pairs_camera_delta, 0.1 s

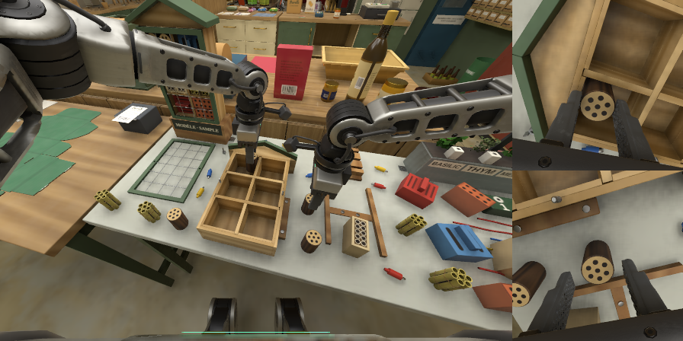R 147 63 433, 0 66 75, 27 -72 63, 52. L -14 -48 508, 0 66 75, -15 74 -65, 35. Base. Head 0 49. Camera 443, 0 -66 -75

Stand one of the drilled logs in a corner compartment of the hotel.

R: position x=+0 y=+8 z=+9 | L: position x=+0 y=+7 z=+7 rotation rx=+0.1 ry=+0.1 rz=+0.0 grip=-8 | base forward=+0 left=+0 turn_left=+0.0 | head pan=+0.0 tilt=-0.1
